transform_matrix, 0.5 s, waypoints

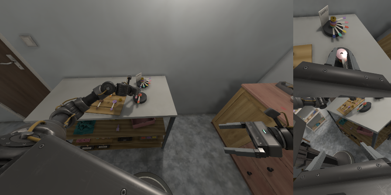R 381 -203 247, -6 83 -56, 97 -9 -24, 110. L 659 311 107, 79 -10 -61, -13 -99 0, 32. Camera 126 28 629, 65 25 -72, 36 -93 0
right matrix: 0.251 0.966 -0.062 0.381 0.556 -0.091 0.826 -0.203 0.792 -0.242 -0.560 0.247; gripper: 0.110
left matrix: 0.605 -0.130 0.786 0.659 -0.079 -0.992 -0.103 0.311 0.793 0.000 -0.610 0.107; gripper: 0.032

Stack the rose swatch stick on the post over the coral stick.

right matrix: 0.251 0.966 -0.061 0.381 0.556 -0.092 0.826 -0.202 0.792 -0.241 -0.560 0.247
left matrix: 0.605 -0.131 0.786 0.659 -0.078 -0.991 -0.105 0.297 0.793 0.002 -0.610 0.093; gripper: 0.028
